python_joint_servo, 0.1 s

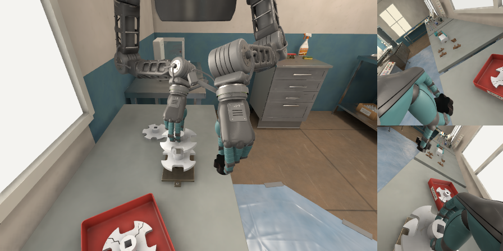R joints -12 14 -34 118 -28 -84 63, 380 -134 1038, -1 0 -100, 89 -46 -1, 33, tips 15 22 124, 24 70 125, 6 70 125, -10 43 56. L joints 41 -1 -51 72 5 -72 45, 611 -60 1120, 0 0 -100, -99 11 0, 19, tips 14 -22 124, 15 -68 125, 7 -45 62, -10 -43 56. Torso joints 645. Base. Camera 873 -196 1407, -82 16 -55, 19 98 0
right.servo_j([-0.208, 0.242, -0.593, 2.058, -0.492, -1.459, 1.096])
right.gripper.move(0.033)
right.move_thumb(0.015, 0.022, 0.124)
right.move_index(0.024, 0.070, 0.125)
right.move_middle(0.006, 0.070, 0.125)
right.move_ring(-0.010, 0.043, 0.056)
left.servo_j([0.711, -0.010, -0.894, 1.256, 0.093, -1.254, 0.786])
left.gripper.move(0.019)
left.move_thumb(0.014, -0.022, 0.124)
left.move_index(0.015, -0.068, 0.125)
left.move_middle(0.007, -0.045, 0.062)
left.move_ring(-0.010, -0.043, 0.056)
torso.move(0.645)
base.move(0.000, 0.000, 0.000)

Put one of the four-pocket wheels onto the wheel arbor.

right.servo_j([-0.197, 0.243, -0.585, 2.050, -0.482, -1.452, 1.089])
right.gripper.move(0.018)
right.move_thumb(0.017, 0.040, 0.120)
right.move_index(0.023, 0.060, 0.123)
right.move_middle(0.006, 0.062, 0.123)
right.move_ring(-0.010, 0.043, 0.055)
left.servo_j([0.711, -0.010, -0.894, 1.255, 0.094, -1.254, 0.786])
left.gripper.move(0.005)
left.move_thumb(0.016, -0.043, 0.119)
left.move_index(0.019, -0.048, 0.119)
left.move_middle(0.006, -0.045, 0.062)
